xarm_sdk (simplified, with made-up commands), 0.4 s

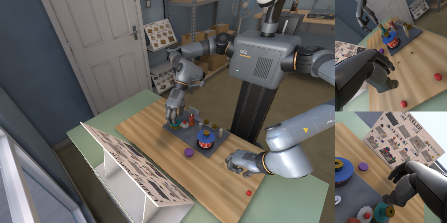R 607 -122 135, -1 -1 -100, 99 15 -1, 45, tips 17 16 123, 26 77 124, 6 78 124, -13 40 66. L 629 214 81, -1 -1 -100, 2 100 -1, 27, tips 17 -25 124, 25 -69 125, 6 -69 125, -13 -40 67. Base. Camera 1032 287 662, -52 -57 -64, -70 71 -6
right.set_servo_cartesian([607.2, -121.6, 135.3, -179.7, 0.4, 98.6])
right.set_gripper_position(398)
right.move_thumb(16.9, 16.2, 123.1)
right.move_index(26.3, 77.3, 124.4)
right.move_middle(5.6, 78.0, 124.4)
right.move_ring(-13.1, 40.3, 66.3)
left.set_servo_cartesian([629.0, 213.6, 80.8, -179.1, -0.8, 179.0])
left.set_gripper_position(240)
left.move_thumb(16.9, -25.0, 123.6)
left.move_index(25.5, -68.6, 124.9)
left.move_middle(5.6, -68.6, 124.9)
left.move_ring(-13.1, -40.4, 66.8)
base.move(0.0, 0.0, 0.0)

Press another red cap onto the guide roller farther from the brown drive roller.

right.set_servo_cartesian([607.4, -121.6, 135.3, -179.7, 0.4, 98.6])
right.set_gripper_position(400)
right.move_thumb(17.0, 16.0, 123.2)
right.move_index(26.8, 77.5, 124.4)
right.move_middle(5.6, 77.7, 124.9)
right.move_ring(-13.2, 40.3, 66.0)
left.set_servo_cartesian([644.4, 263.8, 61.6, -180.0, 0.2, 194.9])
left.set_gripper_position(243)
left.move_thumb(16.9, -24.8, 123.6)
left.move_index(25.4, -69.0, 125.2)
left.move_middle(5.6, -68.8, 124.9)
left.move_ring(-13.1, -40.4, 66.9)
